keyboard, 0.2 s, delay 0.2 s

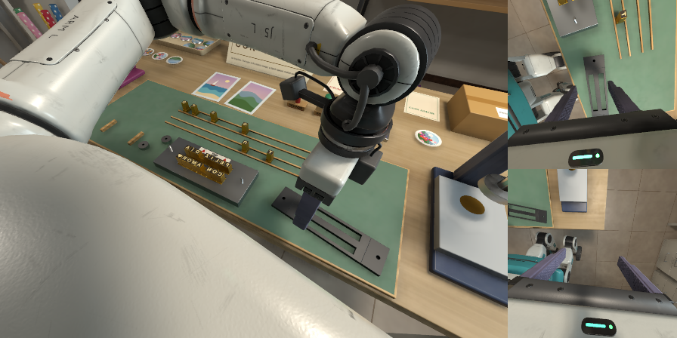R 390 139 -104, 0 100 0, 82 0 -58, 128. L 106 339 177, -1 100 0, 59 0 81, 76. Base. Head 35 53. Camera 1178, 0 80 60, 100 0 0

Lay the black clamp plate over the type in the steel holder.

L> d8 f6 s5
